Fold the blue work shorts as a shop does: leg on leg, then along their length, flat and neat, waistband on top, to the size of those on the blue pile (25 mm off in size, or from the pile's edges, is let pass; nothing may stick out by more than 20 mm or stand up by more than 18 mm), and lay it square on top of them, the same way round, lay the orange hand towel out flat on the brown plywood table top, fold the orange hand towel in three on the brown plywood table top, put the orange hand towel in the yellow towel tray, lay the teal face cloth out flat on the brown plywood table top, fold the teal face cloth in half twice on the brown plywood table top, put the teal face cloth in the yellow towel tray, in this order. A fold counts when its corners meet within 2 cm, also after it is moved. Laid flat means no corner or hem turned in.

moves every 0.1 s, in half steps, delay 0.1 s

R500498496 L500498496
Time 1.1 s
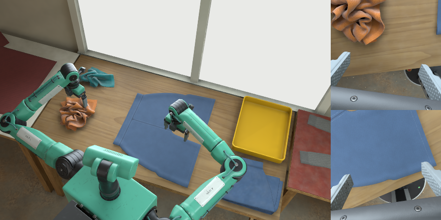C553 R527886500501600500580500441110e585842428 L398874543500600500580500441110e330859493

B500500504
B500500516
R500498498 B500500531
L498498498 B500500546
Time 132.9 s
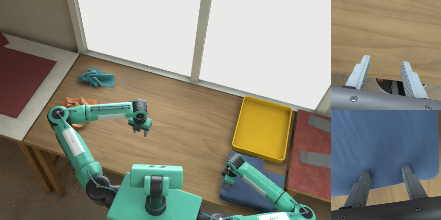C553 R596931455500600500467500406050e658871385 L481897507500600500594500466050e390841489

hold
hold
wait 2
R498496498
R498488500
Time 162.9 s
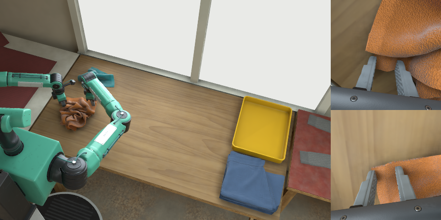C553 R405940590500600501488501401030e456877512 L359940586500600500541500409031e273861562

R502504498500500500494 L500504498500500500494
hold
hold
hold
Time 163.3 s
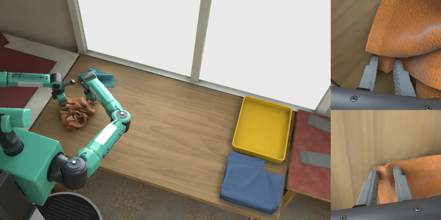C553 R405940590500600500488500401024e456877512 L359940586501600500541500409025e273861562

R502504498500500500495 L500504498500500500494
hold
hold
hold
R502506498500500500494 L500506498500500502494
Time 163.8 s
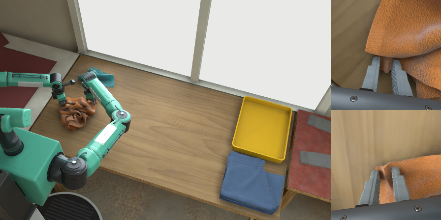C553 R405940590500600500488500401020e456877512 L359940586501600500541499409019e272861562

hold
R502504498 L500504498
hold
R502504498500500500493 L500504498500500500493
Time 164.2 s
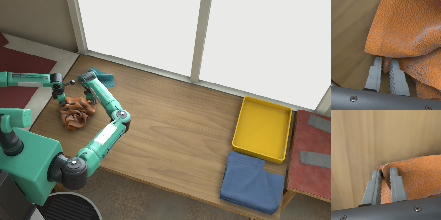C553 R405940590500600500488500401014e456877512 L359940586500600500541500409014e273861562

R502504498500500500493 L500504498500500500493
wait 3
L498504498500500500490
R502506498
hold
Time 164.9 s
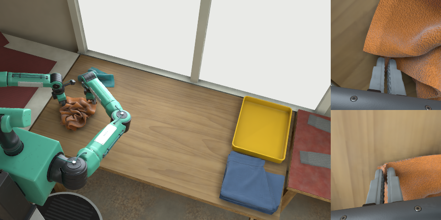C553 R405940590500600500488500401006e456877512 L359940586501600500541499409006e272861562

R502504498
L500506498
hold
hold
L498504500
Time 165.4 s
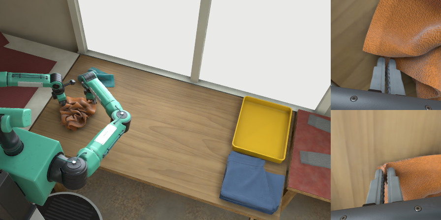C553 R405940590500600500488500401006e456877512 L359940586501600499541499409004e273861562

hold
R502506498
hold
R502504498
hold
hold
L500506498
R502506498 L500504498
hold
R502504498
hold
hold
hold
hold
L500506498
R502506498
L500504498
hold
R502504498
hold
hold
hold
R502506498
hold
R502504498
hold
hold
hold
R502506498
hold
hold
R502504498
hold
hold
R502506498
hold
R502504498
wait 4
R502500498 L500500498
R502492498 L498492498502502502500
R502478498500502500500 L498480498502504502500
R502460496502504500500 L500464498500508500500
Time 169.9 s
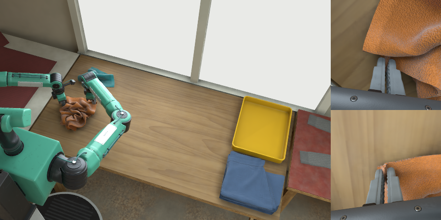C553 R405939590500600500488500401006e456876512 L359939586500600500540500408004e272860562

R502444492502504500500 L500448500500510500500
R504436490500504500500 L496436500500514502500
R506434486500504500500 L496432500500518502500
R505434482500506500500 L494434500500524500500e494464500
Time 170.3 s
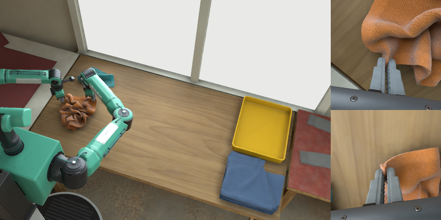C553 R406927589500600500485500401006e460871511 L359928586500600500532500405004e270855562

R507436476500508500500 L492436500500528500500
R509438468500508500500 L492436500500530500500
R509440464500508500500 L492436500500530500500
R507440462498508500500 L490436500500528500500
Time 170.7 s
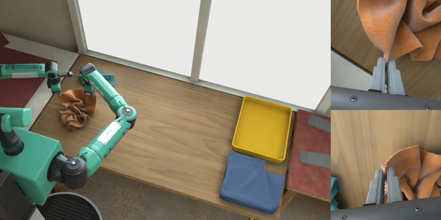C553 R407914584500600501480501402006e466865509 L357915587500600500512500401004e268848562

R505440462498506500500 L490436500500528500500
R503440462500506500500 L492436498500528500500
R501438464500508500500 L494436496500524500500e500470498
R501436466500508500500 L494438494500520502500
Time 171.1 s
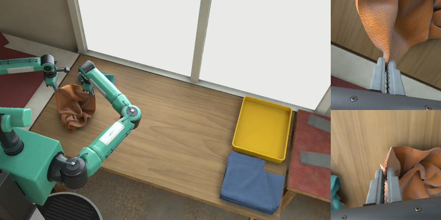C553 R408902576500600501475501403006e471860507 L355902587500600500492500400004e265842561

R499438468500506500500e514458494 L492438492500520500500
R497440468498506500500e514444494 L492438490500520500500
R495438466498506500500e514434492 L492438486500518500500e500486498
R495440466500506500500e512444492 L494440484500518502500e498480496
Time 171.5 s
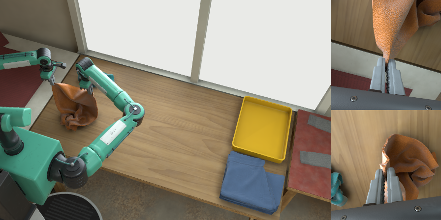C553 R408889569500600500470501405006e475849505 L353889585500600500478500402004e264837560

R497446472500504500500e508460494 L496448486500516500500e500476496
R497458478500504500500e506478494 L496460488500512500500
R498472486e500478498 L496474492500508500500
R498482490e500480498 L498482494
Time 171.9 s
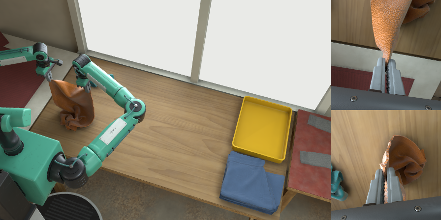C553 R407879564501600501467501406006e476841503 L352879583500600500468500405004e263833559

Re498488500 L500490496500502500500
hold
hold
hold
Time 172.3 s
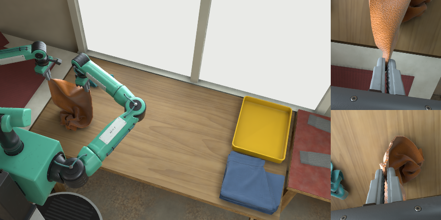C553 R407877564501600501467501406006e476839503 L352877583500600500467500405004e263832558

hold
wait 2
R498498498
R498498498500502502500
hold
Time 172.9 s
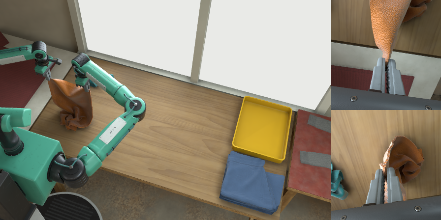C553 R406877564501600501467501406006e476840503 L352877583500600500467500405004e263832558

R502500496500500500500
hold
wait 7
R500496498
R500490498e498496502 L500492496e504494502
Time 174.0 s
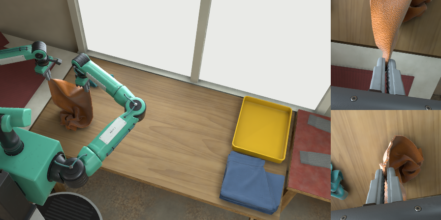C553 R407878564500600500467500406006e476840503 L352877583500600500467500405004e263832558

R500482498e498488502 L500482496e504484502
R500474496e498478502 L500472498e504476502
R500466496e498470502 L500466498e504470502
R502458498e498462502 L502458498e506462502
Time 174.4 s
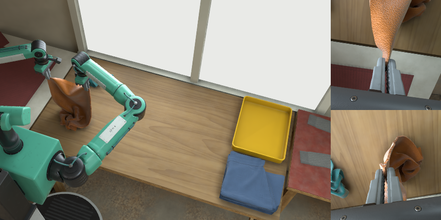C553 R406873564500600500467500406006e476835503 L352873583500600500467500405004e263827558

R502452498e498458502 L502452496e506458502
R500446496e496454502 L500444496e506456502
R500448496e496456502 L500448496e504458502
R500456498e498462502 L500456498e504460502
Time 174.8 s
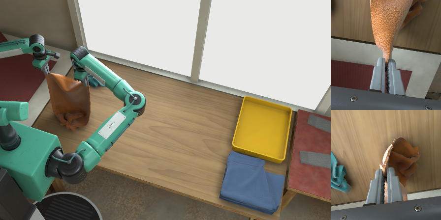C553 R407863564500600500467500406006e476825503 L352863583500600500467500405004e263818558

R502456498e498460502 L500458498e506460502
R500458498e498462502 L502458498e504462502
R500462498e498464502 L502460496e504464502
R500462496e498464502 L500460496e504464502
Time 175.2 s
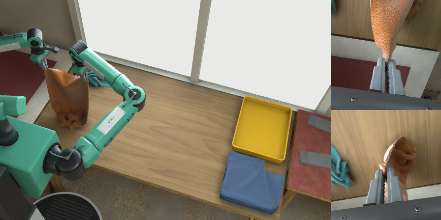C553 R407854564500600500467500406006e476817503 L352854583500600500467500405004e263809558

R502460496e498464502 L500460498e504464502
R502460496e498464502 L500460498e504462502
R500458498e498462502 L500458496e504460502
R500456498e496460502 L500456496e504460502
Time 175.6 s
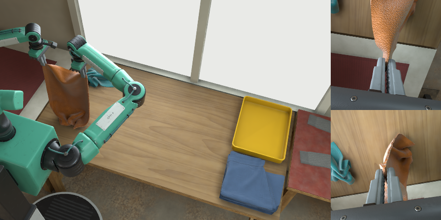C553 R407846564500600500467500406006e476808503 L352846583500600500467500405004e263801558

R500458498e496462502 L500458496e506462502
R500462496e498468502 L502462498e506468502
R500466496e498470502 L502464498e506470504
R502460498e498464502 L500460498e504464504
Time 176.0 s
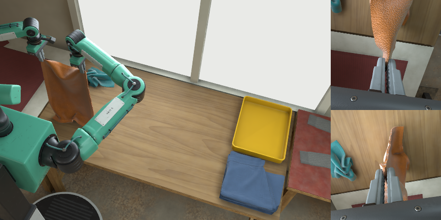C553 R406838564500600500467500406006e476800503 L352838583500600500467500405004e263793558

R502454498e498458502 L500456496e504458502
R500456496e498460502 L500458496e504458502
R500454496e498458502 L500454496e506458502
R500458496e498460502 L500456496e506460502
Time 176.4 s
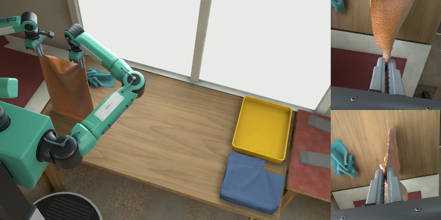C553 R407829564500600500467500406006e476791503 L352829583500600500467500405004e263784558

R500458496e498462502 L502456496e506462502
R502460496e498464502 L502458498e506464502
R502460498e498466502 L502460498e506466502
R500466498e498470502 L500466496e504468502
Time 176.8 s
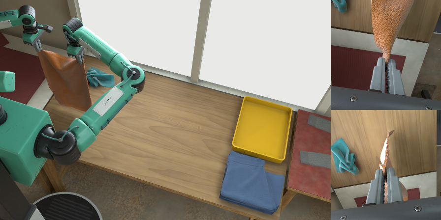C553 R407821564500600500467500406006e476783503 L352820583500600500467500405004e263775558

R500464498e496466504 L500464496e504466502
R500462496e498464502 L500462498e504464502
R500460496e498464502 L500460496e506464502
R500462496e498466502 L500462496e506466502
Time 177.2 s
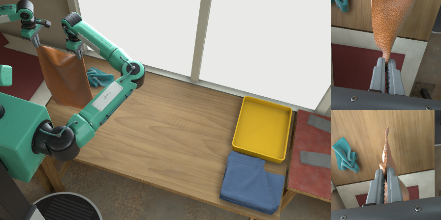C553 R406813564500600500467500406006e476775503 L352813583500600500467500405004e263768558

R502464496e498468502 L500462496e506468504
R502468496e498468502 L502466498e504466504
R502474498e498472502 L502474496e504470504
R500484496 L500486496e504484502
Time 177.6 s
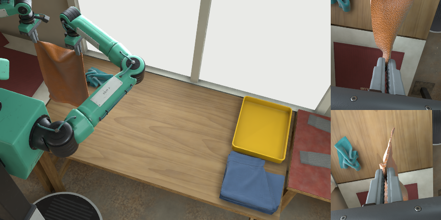C553 R407806564500600500467501406006e476768503 L352806583500600500467500405004e263760558

hold
hold
hold
hold
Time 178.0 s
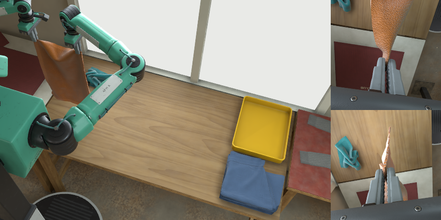C553 R407805564500600500467500406006e476768503 L352805583500600500467500405004e262760558

hold
hold
hold
hold
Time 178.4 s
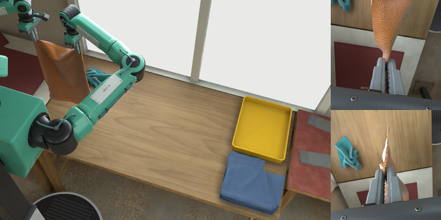C553 R407805564500600500467500406006e476768503 L352805583500600500467500405004e262760558

hold
R502498496
R504498496
R506498496
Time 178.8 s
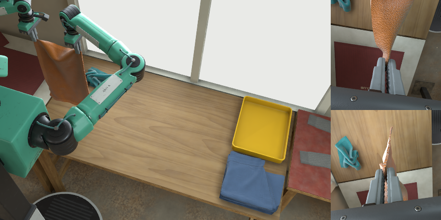C553 R407805564500600500467500406006e476768503 L352805583500600500467500405004e262760558

R508498494 L500496496500502500500
R510498492
R510496494 L498498498
R510496494 L498498498
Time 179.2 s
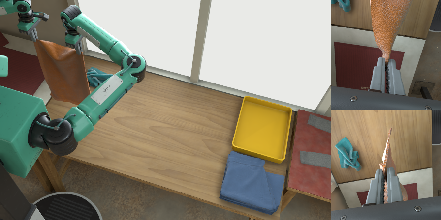C553 R408805563500600500467500406006e478768502 L352805583500600500467500406004e262760558

R510498494
R510498494
R510498494 L498498498
R508498492
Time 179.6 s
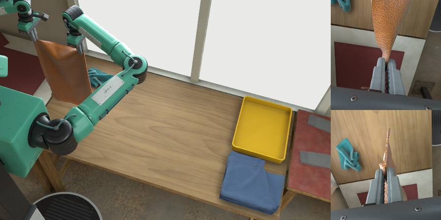C553 R410805563500600500467500406006e479768501 L351805583500600500467500406004e262760558

R508498492
R508498494 L498496496
R510498494498500500500
R510498494
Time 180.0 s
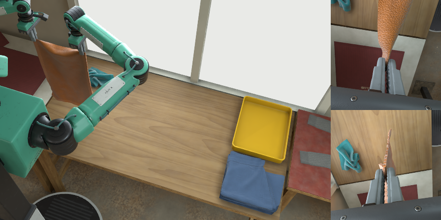C553 R412805562500600500467500406006e480768500 L351805583500600500467500406004e262760558

R508498494 L500498498
R506498494
R504496496
L498498496
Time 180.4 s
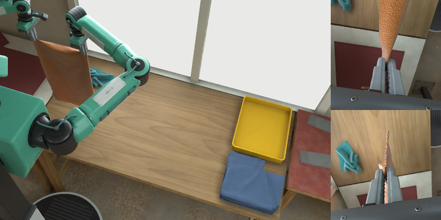C553 R413805561500600499467500406006e481768499 L351805583500600500467500406004e262760558

L498498496500502500500
R500498496
hold
hold
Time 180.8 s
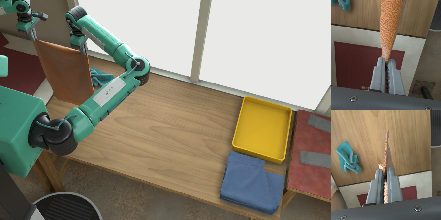C553 R414805561500600499467500406006e481768499 L350805583500600500466500406004e261760558

hold
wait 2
L502496496
hold
hold
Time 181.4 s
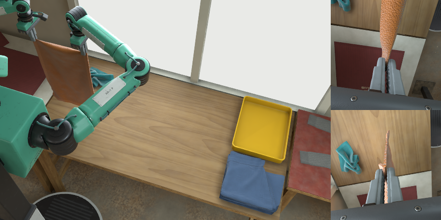C553 R414805561500600499467500406006e481768499 L351805583500600500466500406004e262760558

L500498496
hold
hold
hold
hold
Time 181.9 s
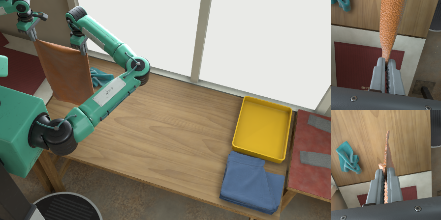C553 R414805561500600499467500406006e481768499 L351805583500600500466500406004e261760558

hold
B500499500
B500494500
B501485500
B501476500
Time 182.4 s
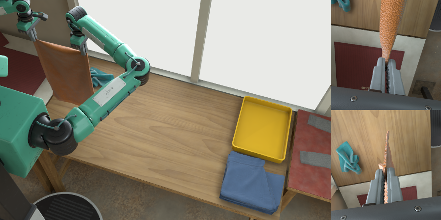C553 R414805561501600499467500406006e484768498 L351805583500600500466500406004e264760557

B501467500
B502459500
B503452500
B503446500
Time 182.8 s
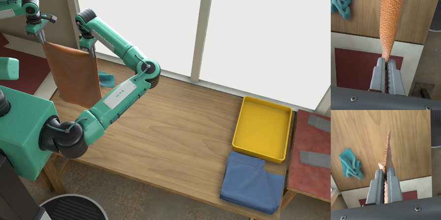C553 R430805556500600499467500406006e500768493 L367805578500600500466500406004e281760553

B502440500
B502435500
B503432500
B503430499
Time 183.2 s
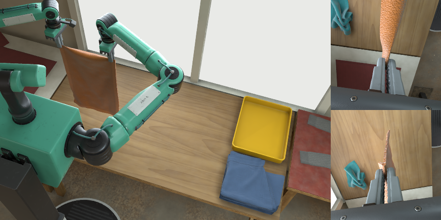C553 R454805549500600499467500406006e526768485 L391805571500600500466500406004e306760545

B503429499
B503428499
B504429500
B503432500
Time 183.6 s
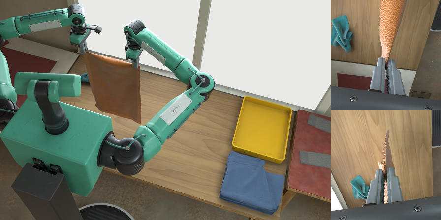C553 R484805540500600499467500406006e555768476 L421805562500600500466500406004e335760536

B503436500
B503440500
B503445500
B502451500
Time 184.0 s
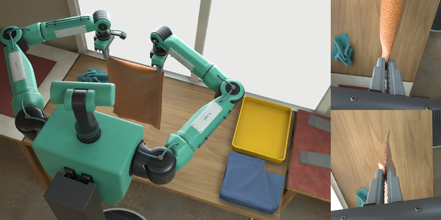C553 R510805532500600500467500406006e580768469 L447805554500600500466500406004e360760528

B501459500
B501466500
B501475499
B501483499
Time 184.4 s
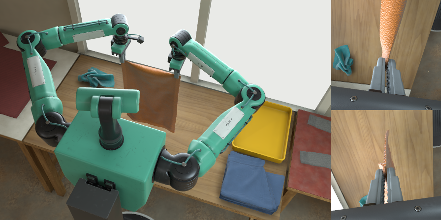C553 R527805527500600500467500406006e594768464 L464805549500600500466500406004e375760524

B501492500
hold
hold
R496498498
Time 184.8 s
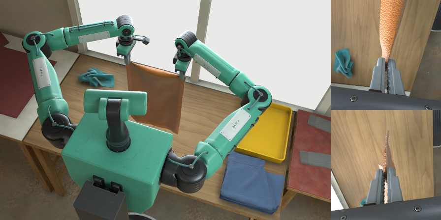C553 R529805526500600499466500406006e596768464 L466805548500600500466500406004e377760523

hold
hold
hold
hold
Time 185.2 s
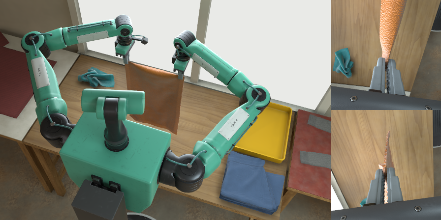C553 R529805526500600499467500406006e596768464 L466805548500600500466500406004e377760523

hold
hold
hold
hold
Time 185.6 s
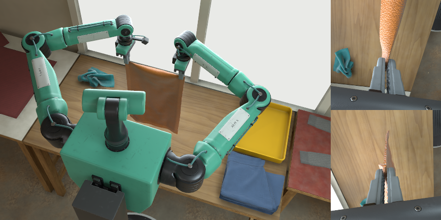C553 R529805526500600499467500406006e596768464 L466805548500600500466500406004e377760523

hold
hold
hold
hold
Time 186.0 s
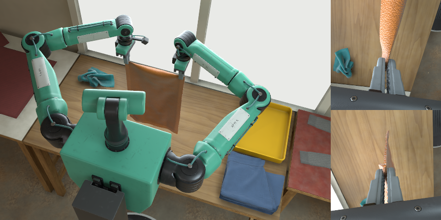C553 R529805526500600499467500406006e596768464 L466805548500600500466500406004e377760523

R500498490 L500498490
R500498484 L500498484
R499500472 L497500472
R497502458 L495502458
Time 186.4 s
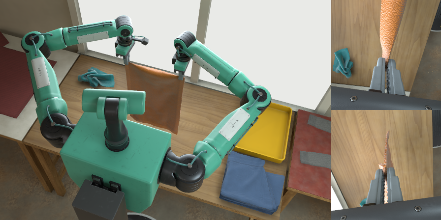C553 R529805525500600500467500406006e598768463 L466805547500600500466500406004e376760523

R494504442498500500500 L494504444498500500500
R494506434 L494506434
R494508430498500502500 L494508430498500502500
R492510430498500502500 L494510430498500502500e492496496
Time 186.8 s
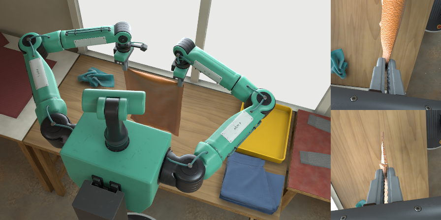C553 R528807513500600499467499406006e603770458 L464807535500600500466500406004e373761522

R494510430 L494510430
R494512430498500500500 L492512430496500500500
R494512432496500500500 L492512432
R492514432 L492514432
